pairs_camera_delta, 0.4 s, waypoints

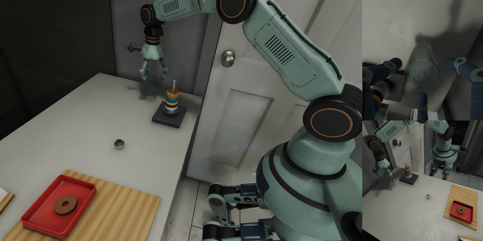R -137 -201 876, -13 78 62, 48 -49 72, 75, tips 0 -46 147, 39 23 146, -40 23 146. Base. Camera 521, 13 -77 -62

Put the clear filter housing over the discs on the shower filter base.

position x=-2 y=+14 z=+11 rotation rx=-0.4 ry=+0.0 rz=+0.0 grip=+1 thumb thumb_x=+0 thumb_y=+0 thumb_z=+0 index index_x=+1 index_y=+1 index_z=+0 middle middle_x=-1 middle_y=+0 middle_z=+0 | base forward=+0 left=+0 turn_left=+0.0
